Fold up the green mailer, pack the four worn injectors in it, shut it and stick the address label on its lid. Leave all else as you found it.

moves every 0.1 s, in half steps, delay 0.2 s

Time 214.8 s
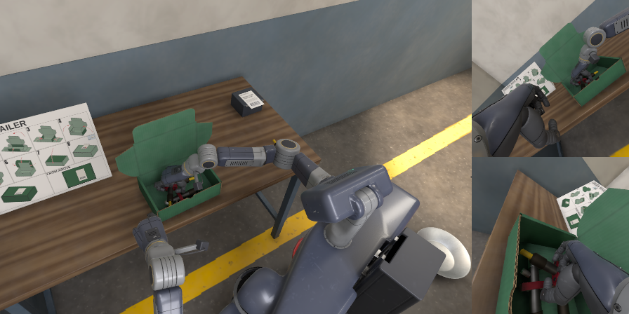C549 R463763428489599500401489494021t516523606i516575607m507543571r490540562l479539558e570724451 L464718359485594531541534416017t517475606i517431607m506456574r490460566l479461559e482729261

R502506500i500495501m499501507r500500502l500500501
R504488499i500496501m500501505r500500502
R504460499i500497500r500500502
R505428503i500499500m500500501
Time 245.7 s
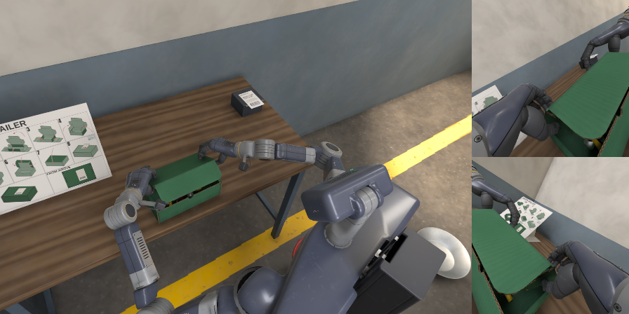C549 R496737446450587502421454540032t513523624i521570625m504569625r488565622l473567609e613732459 L451737417518587547506547412031t513477624i521430626m504431625r488436622l472433609e469745310

Ri499500500
hold
R500498500t501501500i500499500 Lt501499500i500501500
R500496500t500501500i501500500 L502498500t500499500i500500501
R500494498t500499500i501501500m500502500r500502500l500502500 L502496500t500502500i500498500m500498500r500498500l500498500
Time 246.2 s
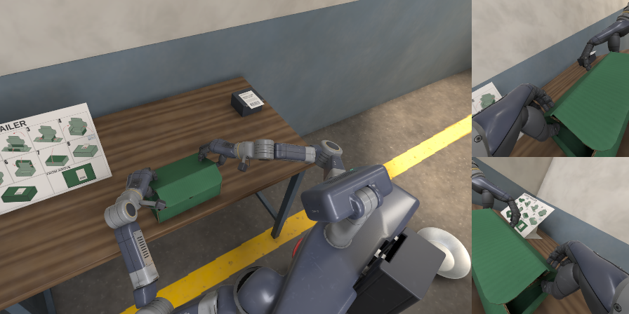C549 R496737446451587502420454540033t514523624i521571625m504570625r488565622l473567609e613731459 L451737417518587546505546411032t513478625i521430626m504431625r488436622l472433609e468745310

R500494498t500497500i500503500m500503500r500503500l500503500 L502494500t500503500i500497500m500497500r500497500l500497500
R507492496499498494500t500496500i500504500m500505500r500505500l500505500 L492490494t501504500i500496499m500495500r500495500l500495500
R518490489494498485500t501492500i500508500m500509500r500511500l500512500 L477482481t502507500i500492500m500492500r500489500l500488500
R528486482492496475500t503482500i500517500m500516500r500522500l500518500 L461472469t503516499i500485499m500485500r500482500l499481500
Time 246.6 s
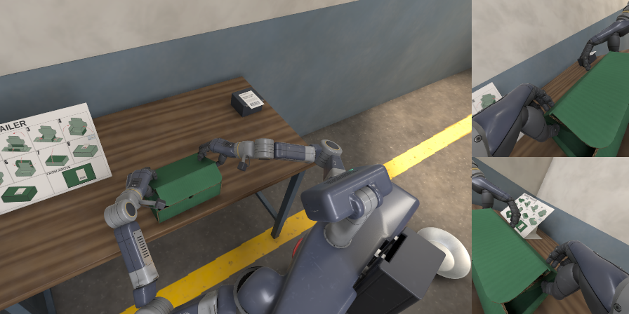C549 R496736446451587501420455540037t513520624i522573625m504572625r488567622l473570609e613729460 L451736417518587546505546411037t512480625i521427626m504429625r487434622l472431609e468744310

R535484476490494470500t504481499i499516499m500514500 L450466457500500502500t502516500i500485500m500485500l500481499
R533480477489496466500t502488500i499513499 L445466448497500505500t501510500i500491500r500486500l501488499e485464483
R522476480491498463500t500498500 L446470444492500508500t500503500i500497500e484458479
R512476482492496463500t499503501 L450472443490498509500e485458481
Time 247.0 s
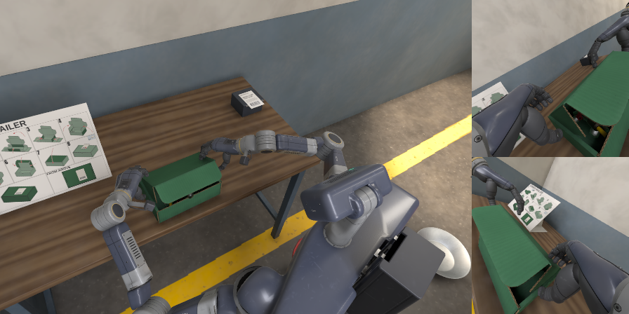C549 R503734443469595494412474540074t516503624i521593625m504589625r488588622l473588609e610717462 L441730409517587546505546411068t515495624i521412626m504413626r487416622l471411609e465738307

R508476483491496463500i500496501 L452474442488498509500
R504476483491500465500i500494501m500496500 L457476445488498509500
R499478480493504467500i500494501 L465480453489500507500
R489484474497512474500i501495501 L476486469493500504500
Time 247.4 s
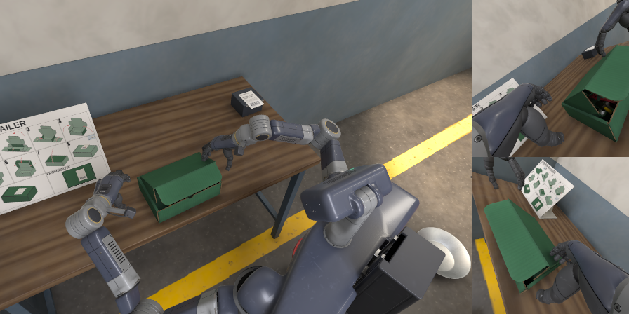C549 R506728439497599487408502539075t515504624i521595625m504592625r488590622l473588609e599703462 L429725396511592538503538408070t515496624i521411626m504411625r487410622l472408608e463730303

R475492467503526489500i501495500m501498501 L491492488
R465498461510534498500e443458478
R461500461510536499500i501497500m500501500e437456471 L504498499
R461500462511534501500
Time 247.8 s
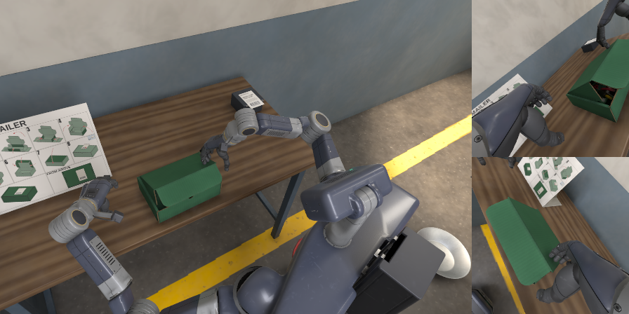C549 R502726433510599486416516552070t515504625i521590625m504588625r488590622l473588609e586693458 L425723391508593535502535406070t515496624i521411625m504411625r487410622l472408608e462727303

R464502466511530501500i500499500
R471506476509524502500
R482510488507514502500
R491512496505504505500i500501500
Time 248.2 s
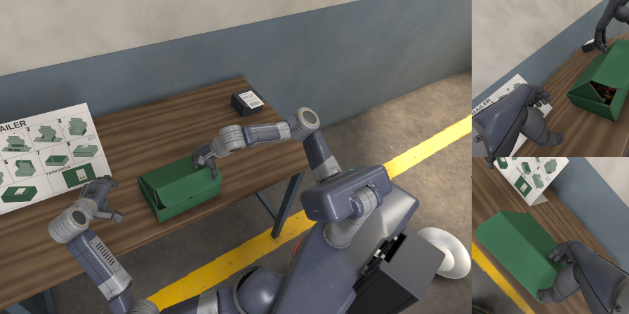C549 R493726425507599492431511572070t515504625i521588625m504589625r488590622l473588609e573687451 L425722391508593535502535406070t515496624i521411625m504411625r487410622l472408608e462727302

R494512501506500507500
R497512503506500507500
R497510503505500505500
R495510505508500506500
